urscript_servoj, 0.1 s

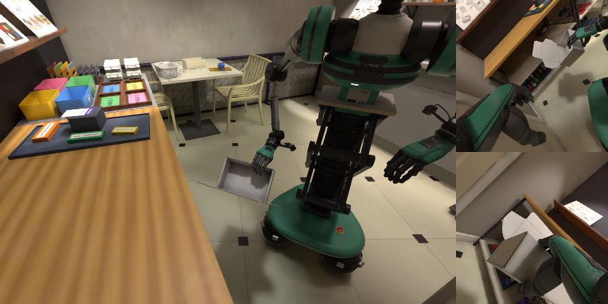R joints -40 36 -20 94 66 42 -44, 243 -304 635, 56 -16 -81, 83 9 55, 61, tips 16 4 125, 21 80 125, 4 81 125, -12 81 122, -28 94 108. L joints -11 53 -7 139 57 -65 -15, 323 161 868, 1 0 -100, -57 82 0, 73, tips 15 -3 125, 21 -90 126, 4 -90 126, -13 -91 122, -27 -92 108. Torso joints 279. Base. Camera 1014 -91 1291, -74 -37 -57, -45 89 0
servoj([-0.7053, 0.6332, -0.3562, 1.6396, 1.1556, 0.7404, -0.7620]) # right
rq_move(92) # right
set_thumb([0.016, 0.004, 0.125]) # right
set_index([0.021, 0.080, 0.125]) # right
set_middle([0.004, 0.081, 0.125]) # right
set_ring([-0.012, 0.081, 0.122]) # right
set_little([-0.028, 0.094, 0.108]) # right
servoj([-0.1975, 0.9238, -0.1141, 2.4200, 0.9889, -1.1345, -0.2652]) # left
rq_move(62) # left
set_thumb([0.015, -0.003, 0.125]) # left
set_index([0.021, -0.090, 0.126]) # left
set_middle([0.004, -0.090, 0.126]) # left
set_ring([-0.013, -0.091, 0.122]) # left
set_little([-0.027, -0.092, 0.108]) # left
set_torso([0.279])
set_base([0.000, 0.000, 0.0000])

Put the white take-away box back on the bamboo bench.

servoj([-0.7221, 0.6395, -0.3503, 1.6720, 1.1211, 0.8998, -0.7133]) # right
rq_move(132) # right
set_thumb([0.013, 0.021, 0.125]) # right
set_index([0.021, 0.076, 0.125]) # right
set_ring([-0.013, 0.081, 0.122]) # right
set_little([-0.027, 0.086, 0.110]) # right
servoj([-0.1970, 0.9232, -0.1156, 2.4190, 0.9878, -1.1342, -0.2654]) # left
set_index([0.021, -0.090, 0.125]) # left
set_middle([0.004, -0.091, 0.126]) # left
set_base([0.000, 0.000, -0.0004])
